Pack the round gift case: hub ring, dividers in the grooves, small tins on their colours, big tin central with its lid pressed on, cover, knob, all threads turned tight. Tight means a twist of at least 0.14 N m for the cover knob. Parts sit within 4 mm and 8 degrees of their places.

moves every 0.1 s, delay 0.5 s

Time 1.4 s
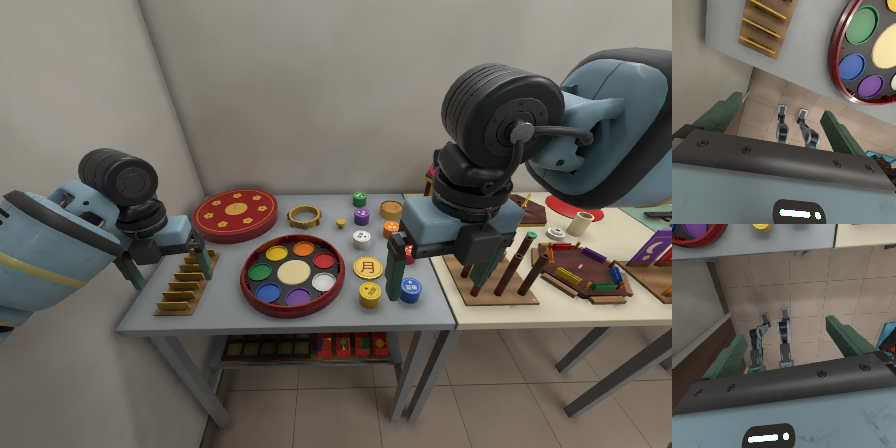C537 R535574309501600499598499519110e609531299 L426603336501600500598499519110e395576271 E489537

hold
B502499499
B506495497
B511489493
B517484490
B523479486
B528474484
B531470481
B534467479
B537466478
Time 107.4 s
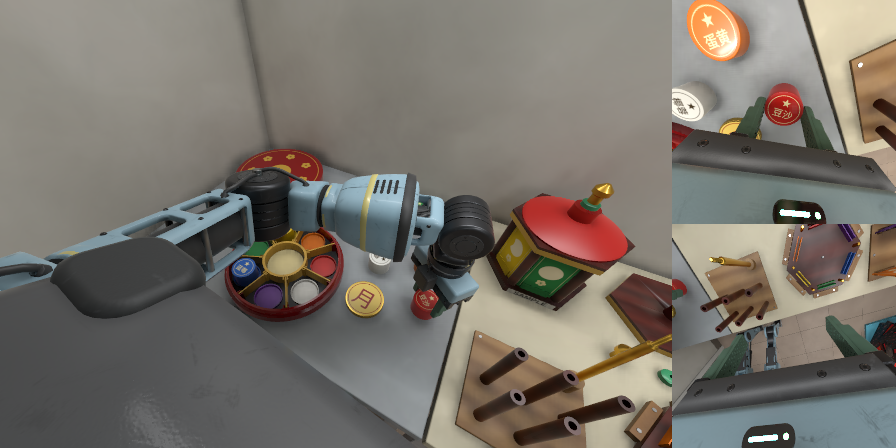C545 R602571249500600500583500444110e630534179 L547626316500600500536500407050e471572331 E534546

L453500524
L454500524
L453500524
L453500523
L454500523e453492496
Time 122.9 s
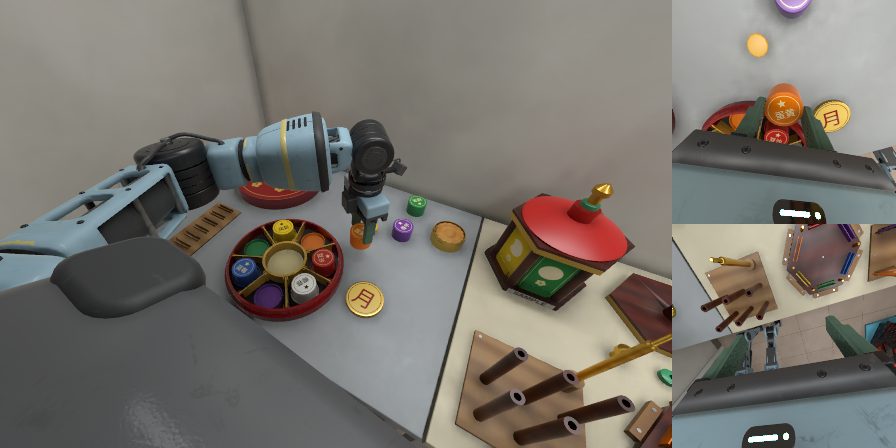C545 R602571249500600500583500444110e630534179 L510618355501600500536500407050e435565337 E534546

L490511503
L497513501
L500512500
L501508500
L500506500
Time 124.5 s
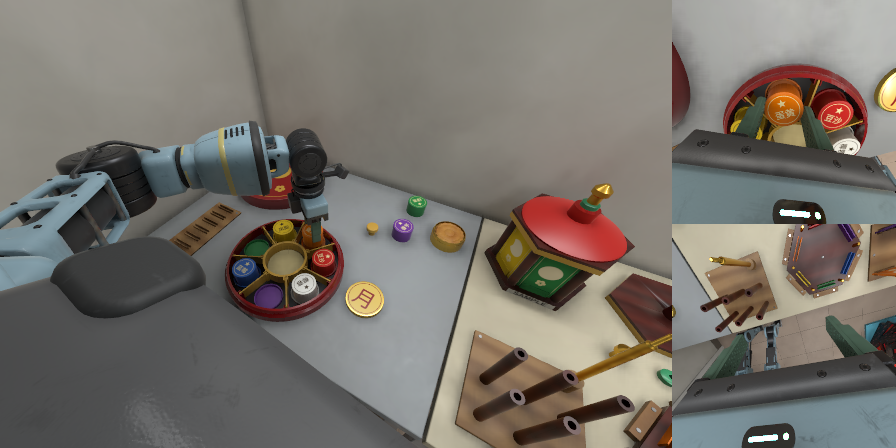C545 R602571249500600500583500444110e630534179 L487627361500600500536500407050e415566333 E534546

hold
hold
hold
hold
hold
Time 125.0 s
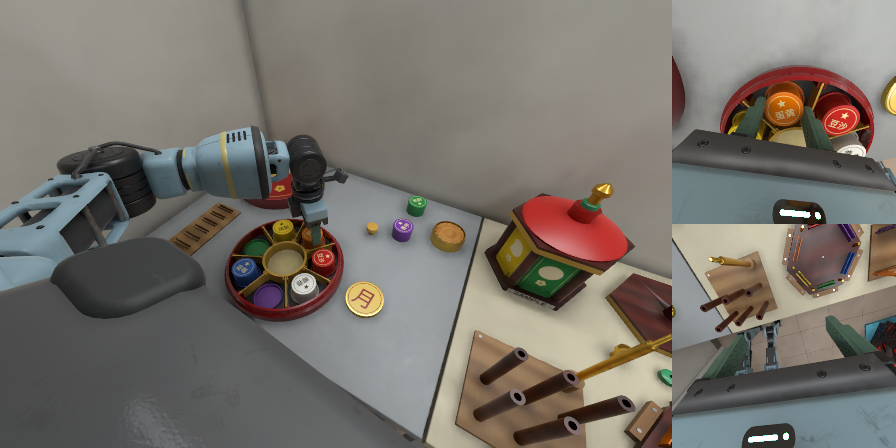C545 R602571249500600500583500444110e630534179 L487629362500600500536500407050e415566333 E534546

L500491500500500500508
L501483500
L510480501
L521484503
L536491505
L548497506
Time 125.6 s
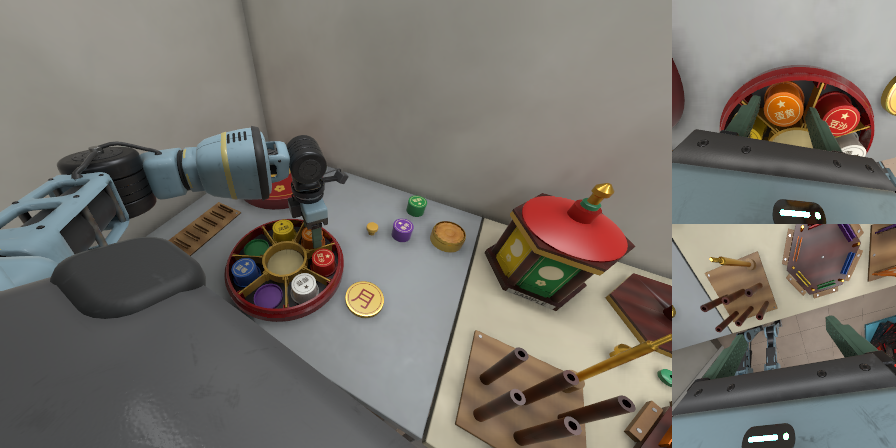C545 R602571249500600500583500444110e630534179 L487628361500600500536500407064e415566333 E534546

L554499507
L553500507
L553499507e555497502
L554500507e557495498
L554499508
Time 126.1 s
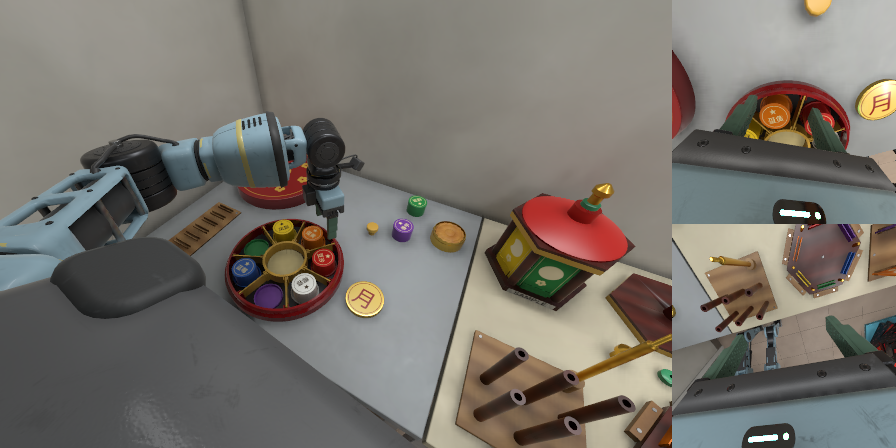C545 R602571249500600500583500444110e630534179 L501622363500600500536500407072e429566337 E534546

L552499507
L543500505
R500500500 L533501504
L519503503
L508505502
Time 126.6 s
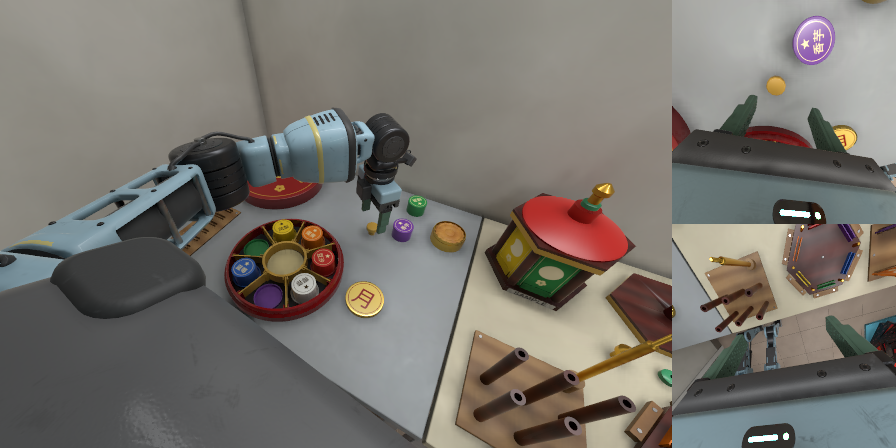C545 R602571249500600500583500444110e630534179 L530622367500600500536500407072e460565336 E534546

L502506502
L500505501
L500503500
L500502500
hold
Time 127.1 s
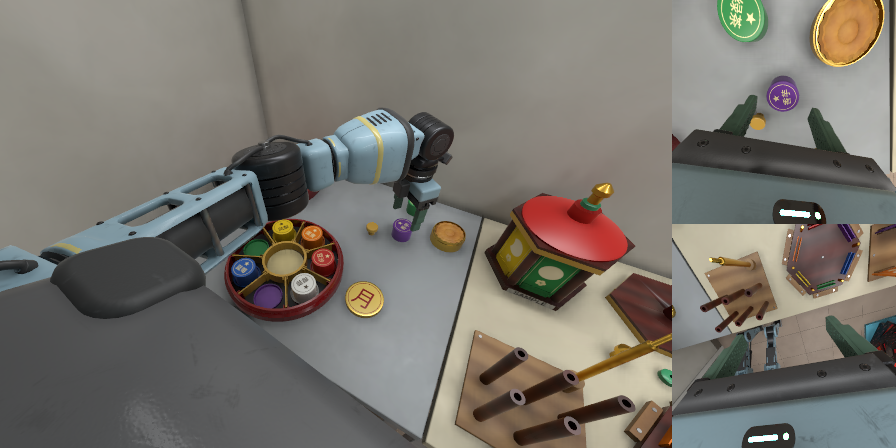C545 R602571249500600500583500444110e629534179 L545622369500600500536500407072e478563331 E534546

L500501500
hold
hold
L500503500
L500507500
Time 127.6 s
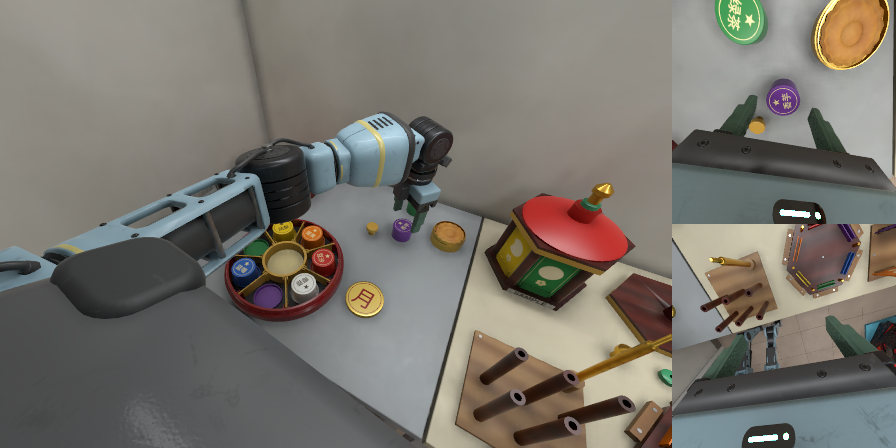C545 R602571249500600500583500444110e630534179 L545625369500600500536500407072e479564330 E534546

L500511500
L500514500
L500512501
L499507501
L500503500
hold
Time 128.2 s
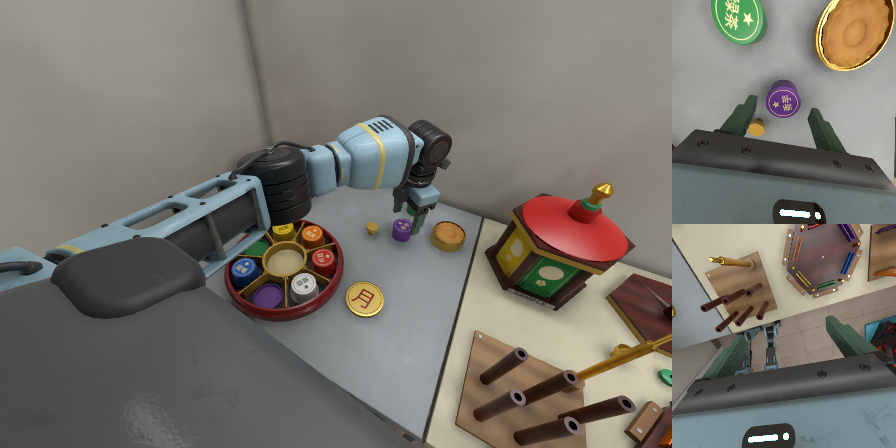C545 R602571249500600500583500444110e630534179 L545627369500600500536500407072e479565329 E534546

hold
L500500500500500500467
hold
hold
hold
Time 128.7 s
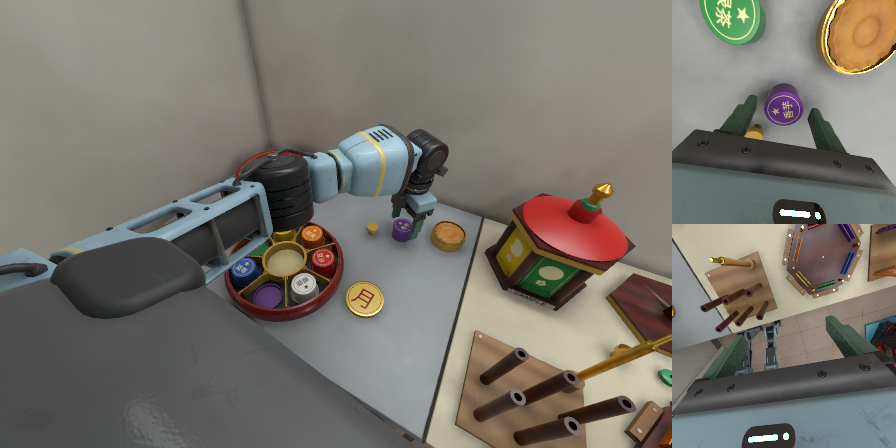C545 R602571249500600500583500444110e630534179 L545631369500600500536500407072e480567328 E534546

hold
hold
L499491500
L499480499
L497471499
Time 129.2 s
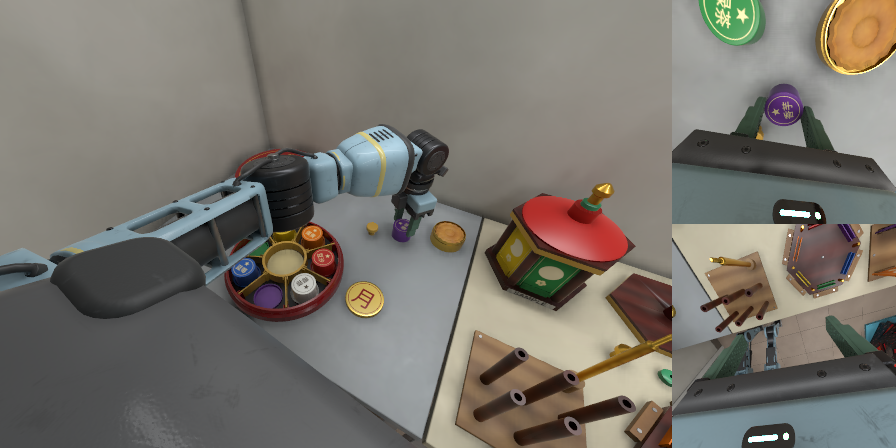C545 R602571249500600500583500444110e629534179 L545631369500600500536500407050e480567328 E534546

L493470496e485486510
L482479489
L470491482
L460499478
L455500475
L452502472
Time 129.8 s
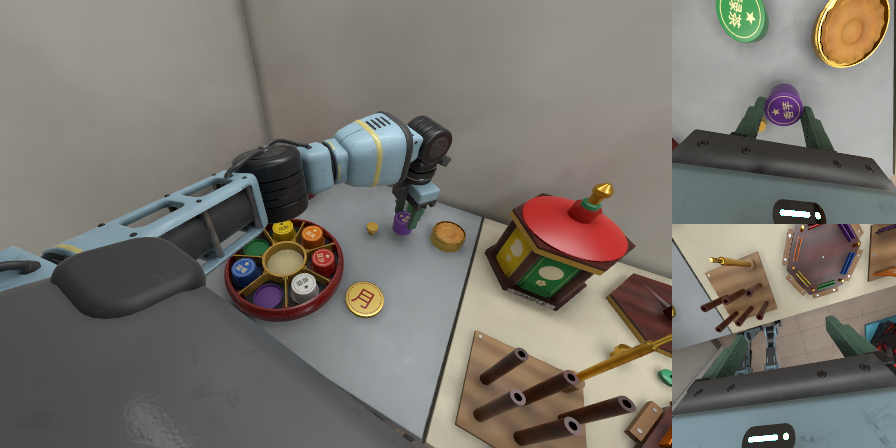C545 R602571249500600500583500444110e629534179 L544622369500600501536500407050e478564330 E534546

L450502471e444502502
L451501471
L451501471
L451502471
L451500472
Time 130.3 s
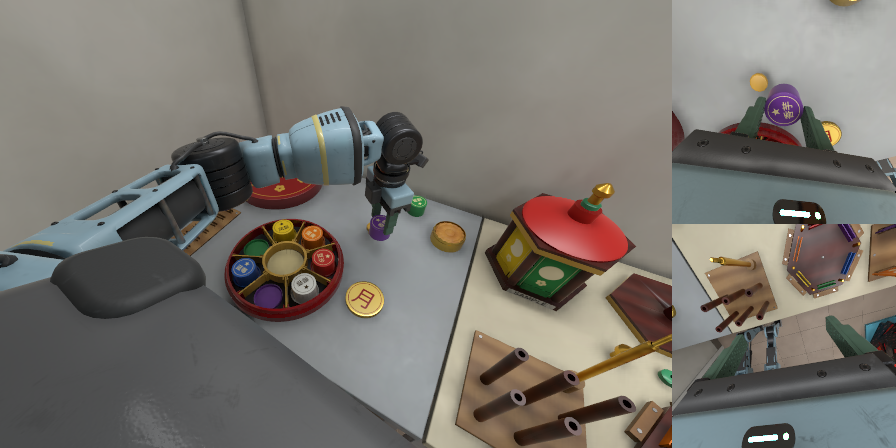C545 R602571249500600500583500444110e630534179 L523618357501600501536501407050e448566338 E534546

L451501472
L451501472
L451501472
L452501472
L458501475
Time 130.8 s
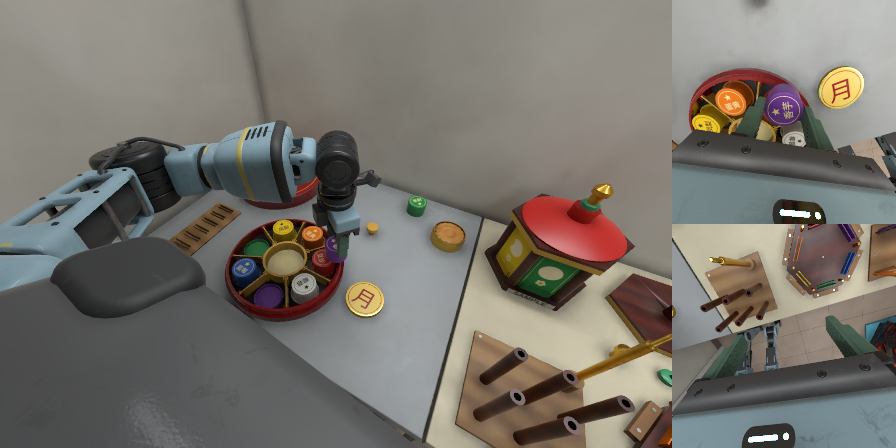C545 R602571249500600500583500444110e630534179 L497618341501600501536501407050e420566334 E534546

L465502479
L477506487
L489510494
L497512498
L499512500
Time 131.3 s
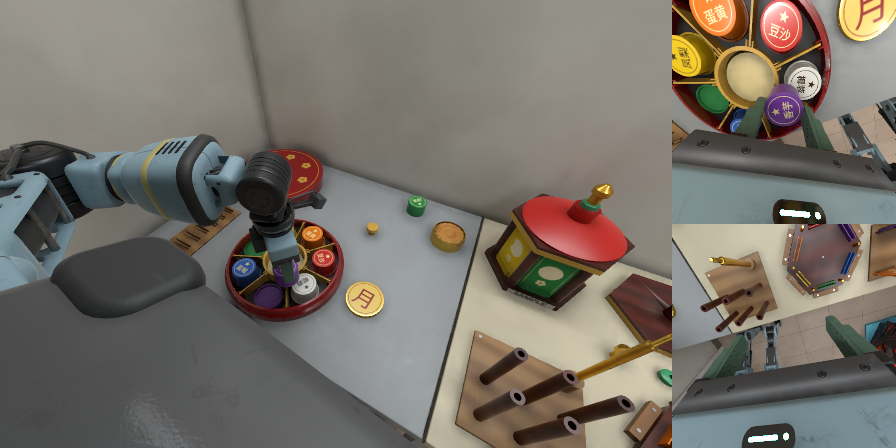C545 R602571249500600500583500444110e630534179 L474619328501600501536501407050e399561326 E534546

L500509501
L500505500
L500502500
hold
hold
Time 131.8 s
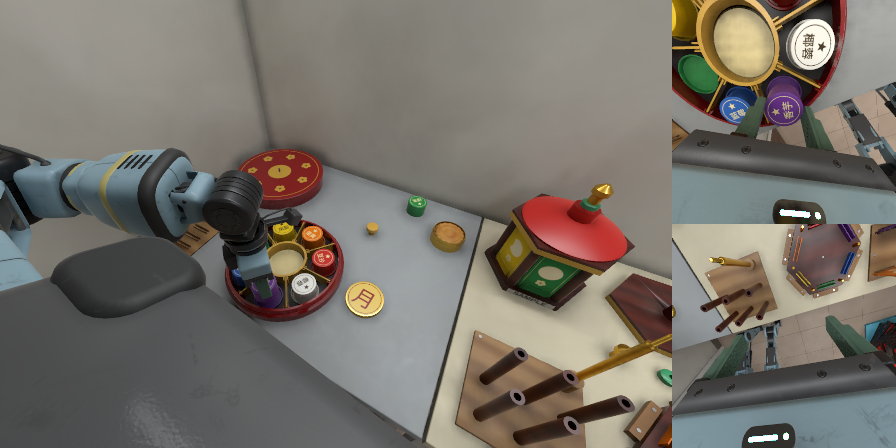C545 R602571249500600500583500444110e630534179 L465624323500600500536500407050e388558319 E534546

L501503500
L501506500
L501509500
L501509500
L500507500
L500504500
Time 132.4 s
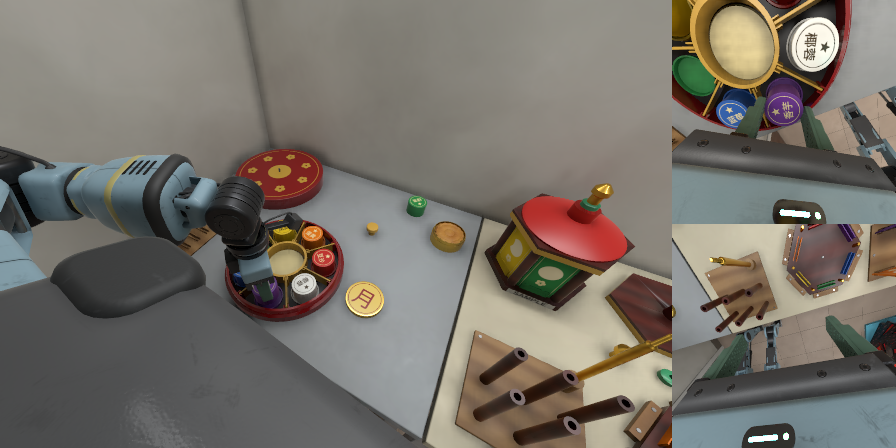C545 R602571249500600500583500444110e630534179 L465625323500600500536500407050e389559319 E534546

hold
L500503500500500500514
hold
hold
hold
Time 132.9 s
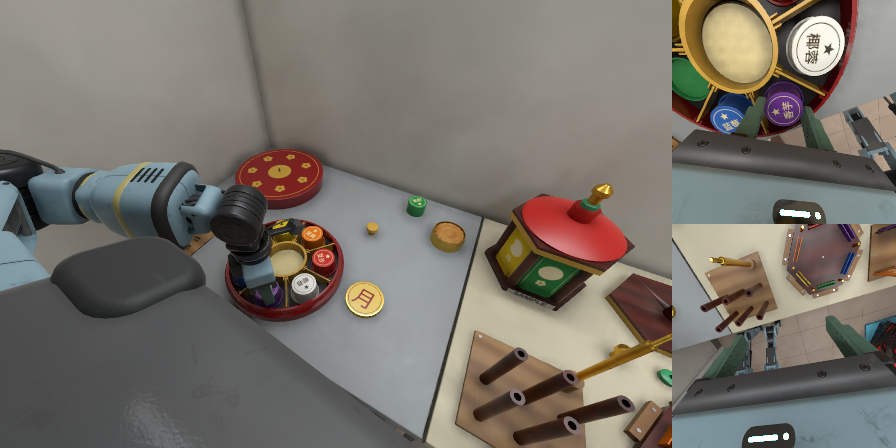C545 R602571249500600500583500444110e630534179 L465629323500600500536500407050e389560319 E534546

hold
hold
L500491500
L500483500
L500481500
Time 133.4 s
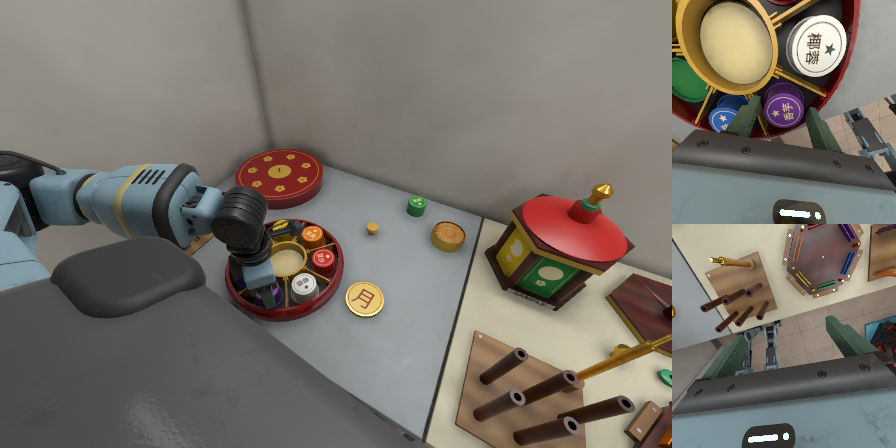C545 R602571249500600500583500444110e630534179 L465630323500600500536500407064e389560319 E534546

L500484499
L499490500
hold
L500500500
hold
B500500499
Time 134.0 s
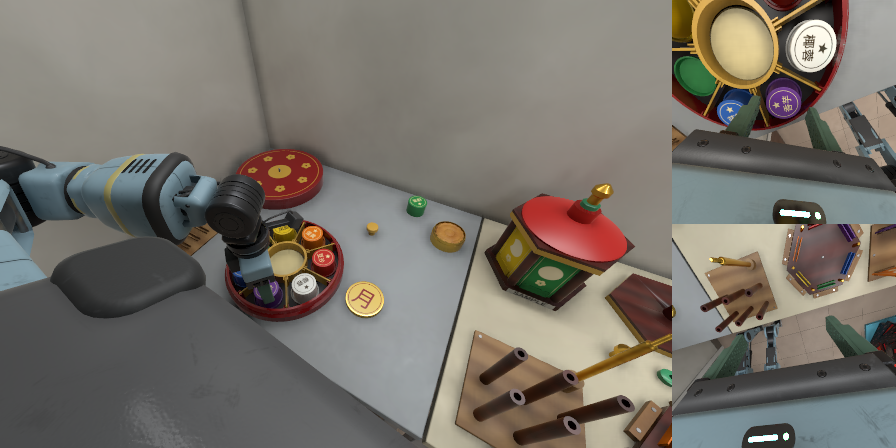C545 R602571249500600500583500444110e630534179 L465623323500600500535500407064e389559319 E534546

B500501491
B501502477
B502504460
B503505447
B503506437
B503507432
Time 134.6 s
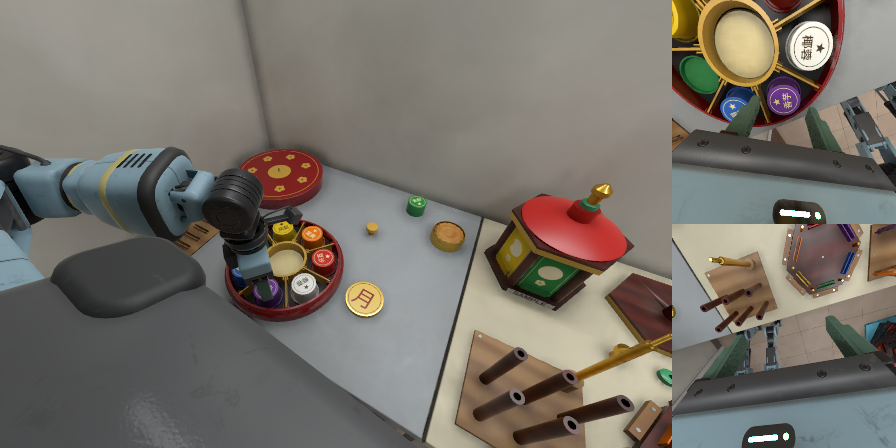C545 R602571249500600500583500444110e630534179 L465622323500600500536500407064e388558319 E534546

B503507431
B503506435
B503505443
B502504456
B501503470
